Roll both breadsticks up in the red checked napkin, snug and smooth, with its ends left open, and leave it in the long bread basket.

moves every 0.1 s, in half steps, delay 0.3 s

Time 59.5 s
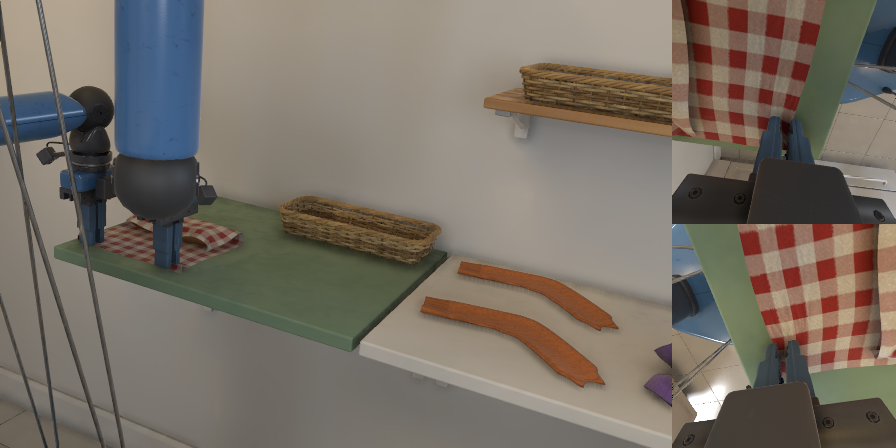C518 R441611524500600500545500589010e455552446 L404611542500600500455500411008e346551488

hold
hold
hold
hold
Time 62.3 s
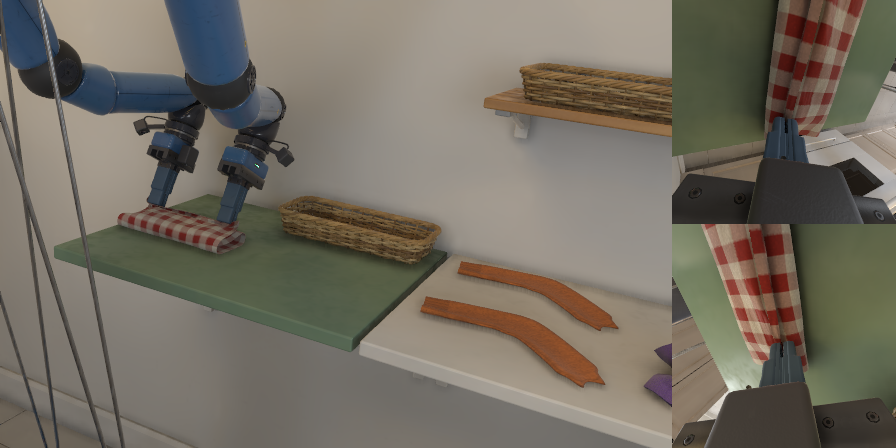C518 R460603561477586454538551577003e463526514 L423603579477586454461448424001e391534544

R500500497500500500500
hold
L501502502
hold
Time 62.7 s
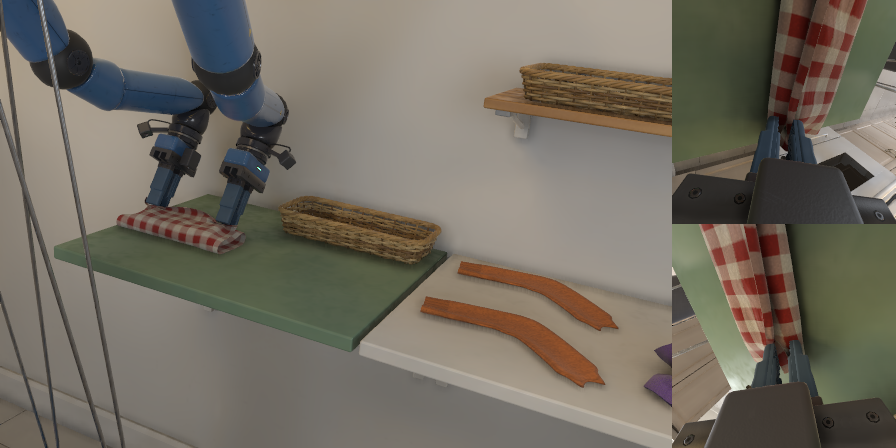C518 R460604561476585453538553576013e463525515 L423604579476585453462447424013e391533545

hold
hold
hold
R499498498
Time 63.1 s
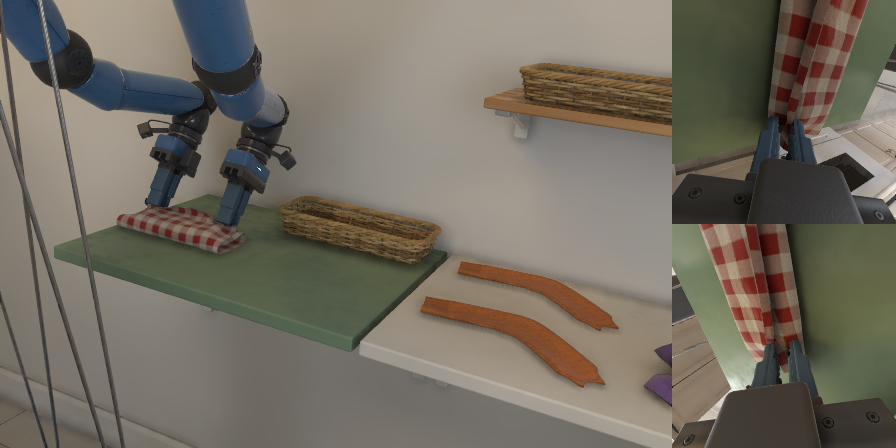C518 R460604561476585453538553576013e463525515 L423604580476585453462447424013e392533545

hold
R499500498
hold
hold
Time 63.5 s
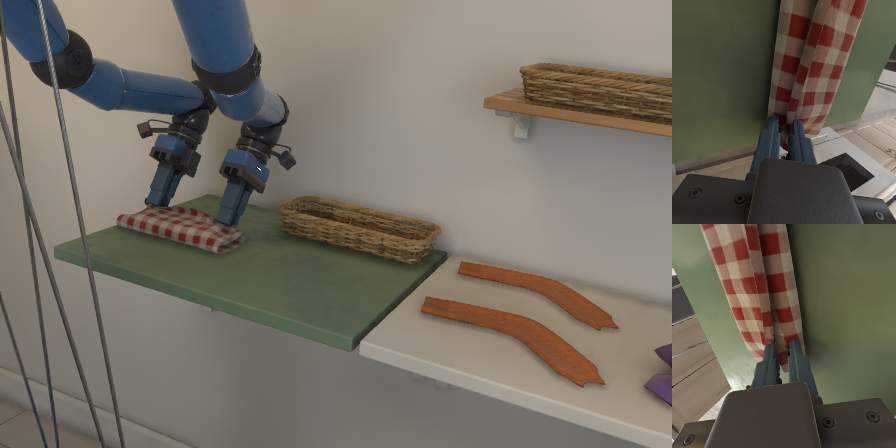C518 R460604561476585453538553576013e463525514 L423604579476585453462447424013e392533545

hold
R501502502502500499500 L501502502502500499500
R503506508505500496500 L505506506505500496500
R506510511509500496500 L506510511509500496500
R508512514514500495500 L507510515512500493500
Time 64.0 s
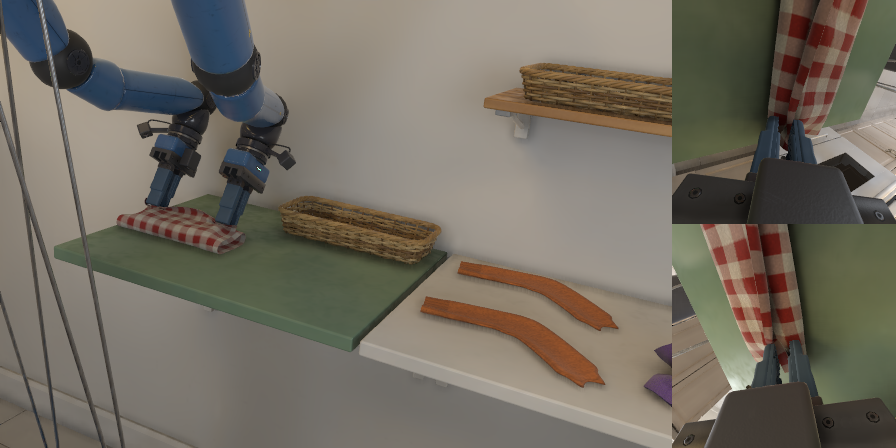C518 R460604561476585453538553576013e463525514 L423604579476585453462447424013e392533545

R509510518517500492500 L508506517517500492500
R509504518520500490500 L509502518518500491500
R507496515521500489500 L509494516521500489500
R506486511523500487500 L506486511526500488500
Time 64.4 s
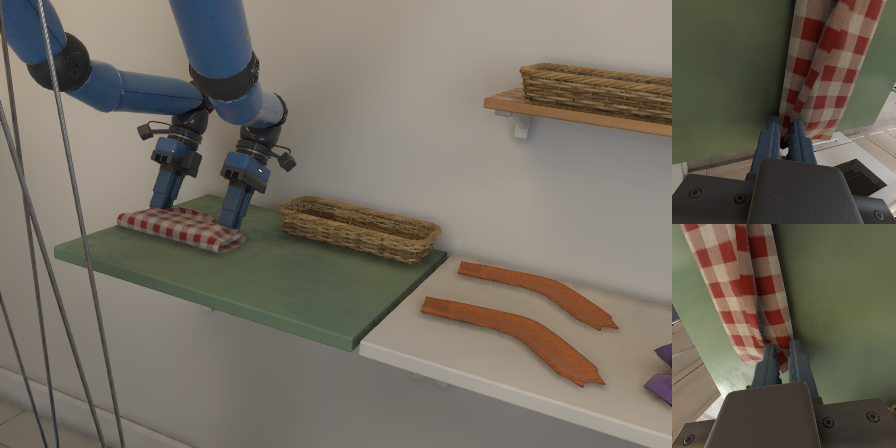C518 R461606564480590461540543581013e463528511 L425606583481590462459457420013e390535543

R497476500527500487500 L496476501527500487500
R487468490531500484540 L484464492529500485540
R472468486527500487540 L461456495525500486540
R456472488523500490540 L438452505518500491540
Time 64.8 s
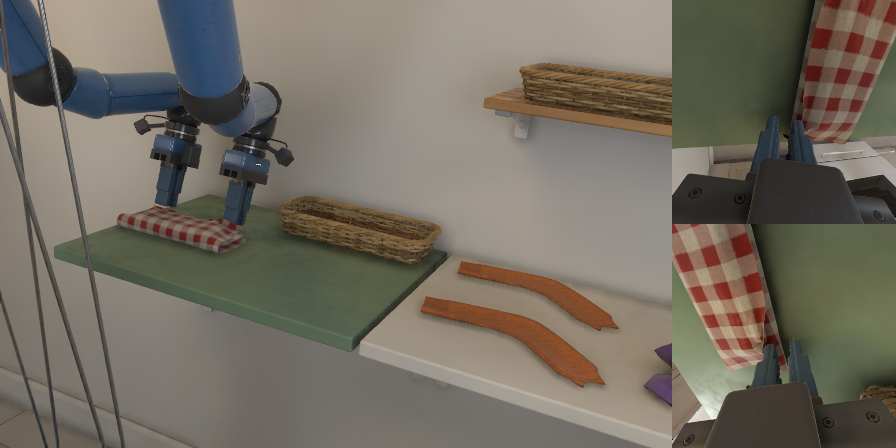C518 R462603566489597479544524587013e460537500 L426603585489597479456476413013e384542533

R445482494518500491540 L421452518515500493540
R438492497512500493540 L414454523511500494528
R435500497505500496540 L425462520508500497500
R435504494502500499539 L444470515506500498500
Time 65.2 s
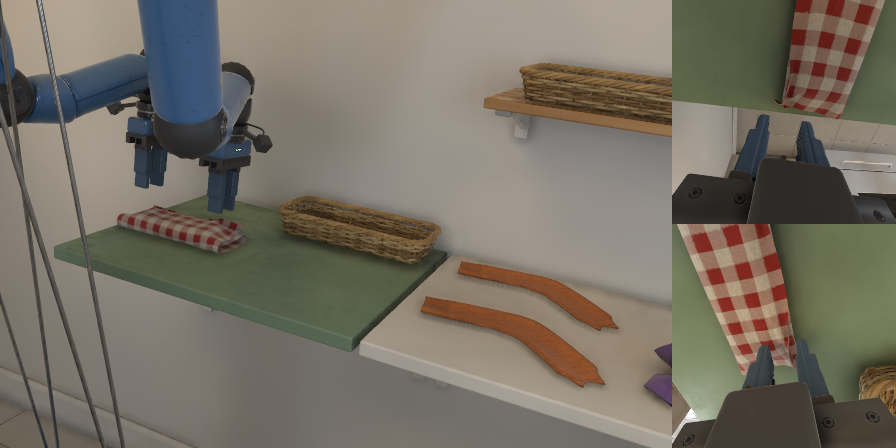C518 R454597564498600497545503589040e454545486 L413593586498600495455495411046e373548522

R448506495 L469484509
R464504495 L490494503
R482502499
R494500499
